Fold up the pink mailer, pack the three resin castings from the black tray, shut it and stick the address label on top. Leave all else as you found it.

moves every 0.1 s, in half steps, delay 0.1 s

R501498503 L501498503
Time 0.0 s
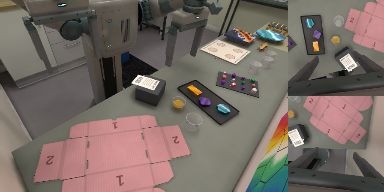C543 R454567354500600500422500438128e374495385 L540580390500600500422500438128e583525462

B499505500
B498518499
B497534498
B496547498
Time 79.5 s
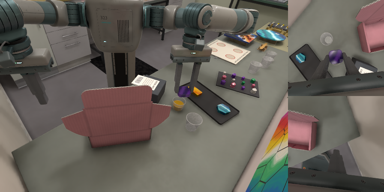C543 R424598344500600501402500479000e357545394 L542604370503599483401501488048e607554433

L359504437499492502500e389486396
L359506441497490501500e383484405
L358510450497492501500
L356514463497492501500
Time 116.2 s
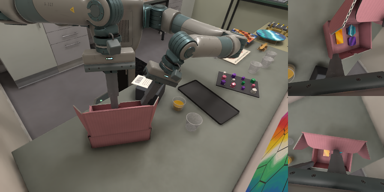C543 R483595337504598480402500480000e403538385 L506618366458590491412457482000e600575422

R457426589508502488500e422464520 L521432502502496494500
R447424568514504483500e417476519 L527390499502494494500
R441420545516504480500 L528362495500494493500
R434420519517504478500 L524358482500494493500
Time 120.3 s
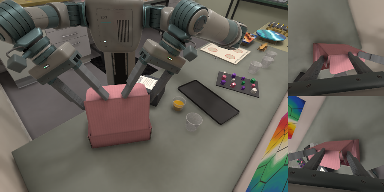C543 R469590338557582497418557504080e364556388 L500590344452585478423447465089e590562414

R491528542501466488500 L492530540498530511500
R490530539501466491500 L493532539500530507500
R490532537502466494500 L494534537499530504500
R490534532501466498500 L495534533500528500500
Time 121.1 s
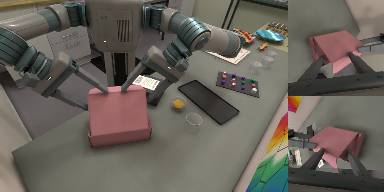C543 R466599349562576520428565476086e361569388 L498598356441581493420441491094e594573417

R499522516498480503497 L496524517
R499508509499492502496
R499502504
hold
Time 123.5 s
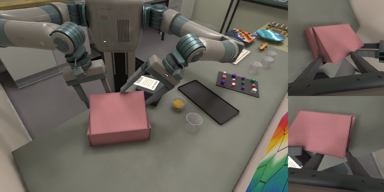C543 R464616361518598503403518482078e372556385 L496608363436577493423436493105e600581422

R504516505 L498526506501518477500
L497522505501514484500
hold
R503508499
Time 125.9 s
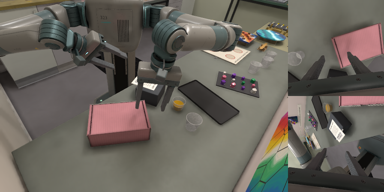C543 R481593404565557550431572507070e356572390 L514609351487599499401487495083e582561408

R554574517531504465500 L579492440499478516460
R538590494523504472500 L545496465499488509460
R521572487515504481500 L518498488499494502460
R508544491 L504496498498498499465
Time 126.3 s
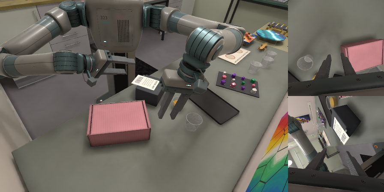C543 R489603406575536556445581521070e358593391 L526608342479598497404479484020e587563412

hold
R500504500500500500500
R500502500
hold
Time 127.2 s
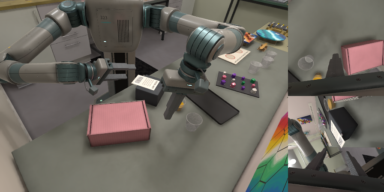C543 R490608406576533556447582523070e359600393 L526608342480598496404479483000e588563412

R557536512e552522484
R544526510e541520489
Re523510494
L498498503
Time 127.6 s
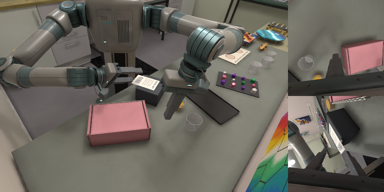C543 R498613407576533557447582523070e366602390 L527608341480598496404479483000e587563412

R501500503500500500470
hold
hold
hold
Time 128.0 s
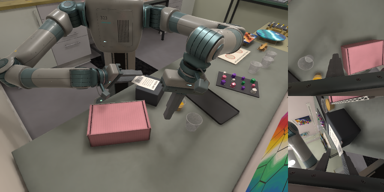C543 R500614407576533557447582523040e367603390 L526608342480598496404479483000e588563412

hold
hold
R499500502500500500460
hold
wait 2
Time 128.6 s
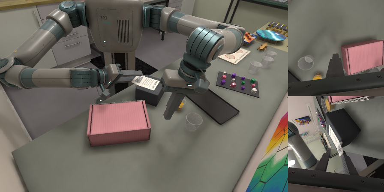C543 R500614407576533557447582523040e367603390 L526608342480598496404479483000e588563412

hold
hold
hold
R501496503
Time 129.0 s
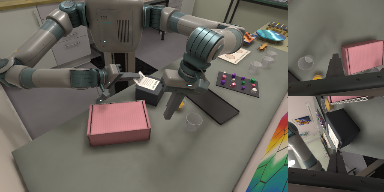C543 R499614407576533557447582523000e367603390 L526608342480598496404479483000e588563412

hold
hold
hold
R502482501
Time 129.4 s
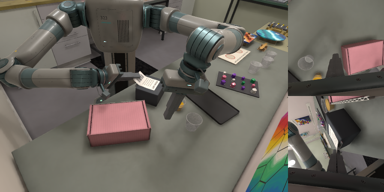C543 R500614407576533557447582523000e367603390 L526608342480598496404479483000e588563412

R503462499
R508430498
R509406497498502499500
R508390498498510499500e498430484
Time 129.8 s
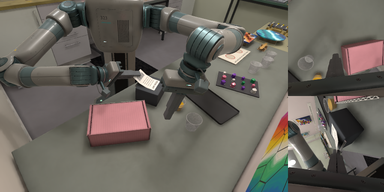C543 R500609407576533557447582523000e368600389 L526608342480598496404479483000e588563412

R502386497498520499500e480416491
R495392482500532500500
R487404465501542498500
R478434439501550498500
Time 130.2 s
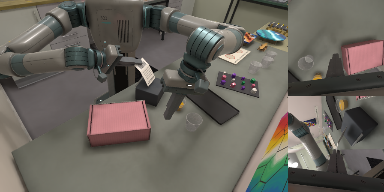C543 R501593406580533550449582527000e366588387 L526608342479598496404479483000e588563412

R471466418501552498500
R467494403501554498500
R464512396500554500500e433452535
R465518394500554500500e442440533
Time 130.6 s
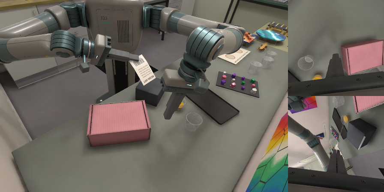C543 R498585394590533527458582540000e355578391 L526608342480598496404479483000e587563412

R464518396498552499500e453426531
R468516408498546499500e469420525
R471514421498542499500e481412521
R476512431500536500500e495394518
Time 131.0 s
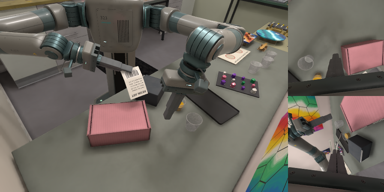C543 R493588378594533501471582550000e346567396 L526608342480598496404479483000e588563412

R479510442500532500500e500416514
R480508451500526500500e499458509
R484506456500524500500e496520499
R484508456500524500500e491554496
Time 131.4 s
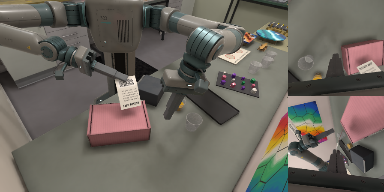C543 R489590368593533484481582554000e345554399 L526608342480598496404479483000e588563412

R482508452500524500500e492570494
R477510434500522500500e496562495
R473512422500518500500e494540498
R479510435e502520497
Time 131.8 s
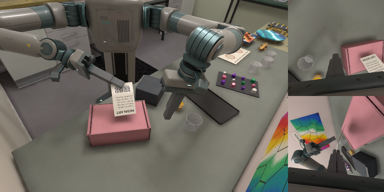C543 R487592360590533473487582556000e343563398 L526608342480598496404479483000e587563412

hold
hold
hold
R499498502
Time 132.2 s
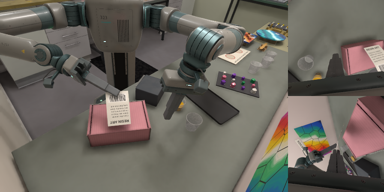C543 R484594351589533469490582557000e343565398 L526608342480598496404479483000e588563412

hold
R500504500 L493498500
R502522497 L460502499
R502544497 L419506499
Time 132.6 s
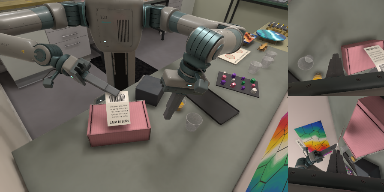C543 R484594351589533469490582557000e343565398 L526608342480598496404479483000e588563412

R498568521 L384510497499500497500
R490578547 L369512494
R489576553 L364512495501500496500
R490564539e486596517 L364512495
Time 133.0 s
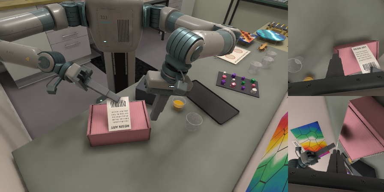C543 R484602353589533469489582557000e343574398 L512610341480598496403480483000e579563406

R497552522e495570511 L365512496499498497500e395494451
R501542513 L371516495499498497500
R501526506 L406534497
R502508504 L444550501
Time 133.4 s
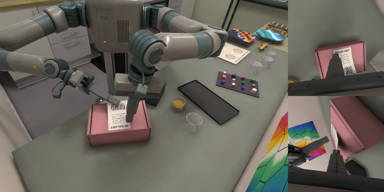C543 R483612358589533469490582557000e341587401 L491612339483598497403482483000e564562398

L482546502
R503498502500500500516 L496528502
hold
hold
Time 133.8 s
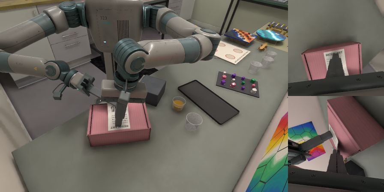C543 R483613358589533468490582557000e341589401 L484618339483598496403483483000e559565396

hold
hold
hold
R500496507
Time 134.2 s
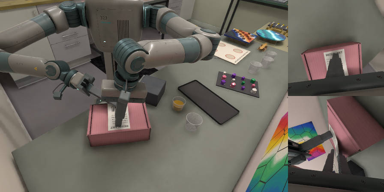C543 R483613358589533468490582557016e341589401 L484618339483598496403483483000e559565396

R493482539
R488466564498498503500e482508517
R496452541486492524500e506470492
R512446489473486547500e545426458
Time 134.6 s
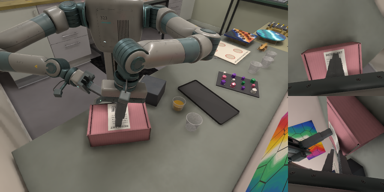C543 R482611362589533469490582557016e339590402 L484618339483598496403483483000e559565396

R526474436461478568500e585398432
R529524399455472581500
R520558405461474573500
R511564437
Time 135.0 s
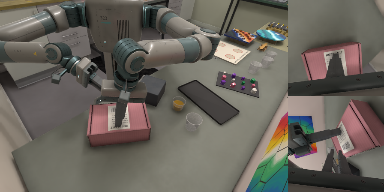C543 R484607356579552469461583540016e348578395 L484618339483599496403483483000e559565396

R500548486486492524500
R493526529
R488510554
R488508569
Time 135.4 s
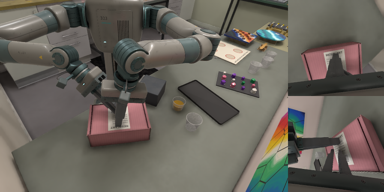C543 R485615350570564468442577527015e356574391 L484618339483599496403483482000e559565396

R491506559
hold
R498504521
hold
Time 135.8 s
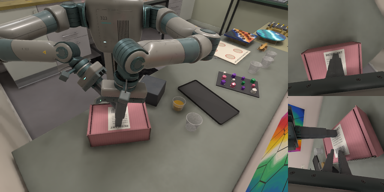C543 R484615358569564467442577526016e353575392 L484618339483599496403483482000e559565396

hold
hold
R496458507 L506464502
R486416507e487440508 L516422506
R457386507e462424525 L543392519
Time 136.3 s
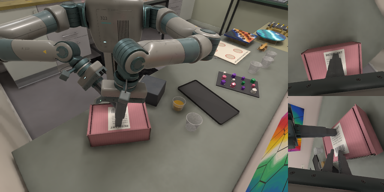C543 R483615359569564468441577527016e353575392 L484618339483599497403483482000e559565396

R425386512500500500540e434428545 L572384536499500502540
R396398515500500500540e412446563 L597398549500500500540
R388414512500500500540e407462570 L606414550500500500540
R414440510500498500525 L581440538500500500540
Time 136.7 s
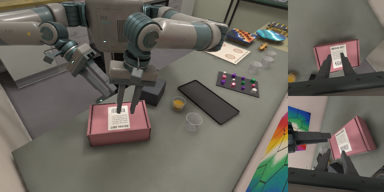C543 R474598360569564467442577527055e344563398 L493601343483598496403482482040e566556400

R449466507 L549466524
hold
hold
hold
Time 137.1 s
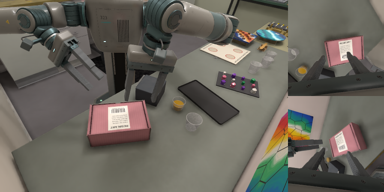C543 R463591361570564468442577526080e335560405 L503594347483598496403482482080e574553405

hold
R501498503
hold
hold
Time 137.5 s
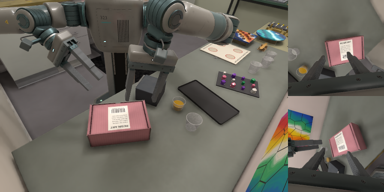C543 R463591361570564468441577526080e335560405 L503594347483598496403482482080e575553405

hold
hold
R502500501 L502500501
hold
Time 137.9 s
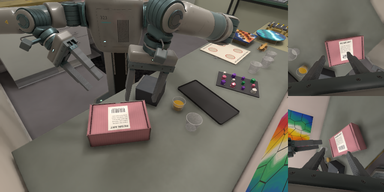C543 R463591361570564468441577526080e335560405 L503594347483598496403482482080e574553405

hold
hold
hold
hold
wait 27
done
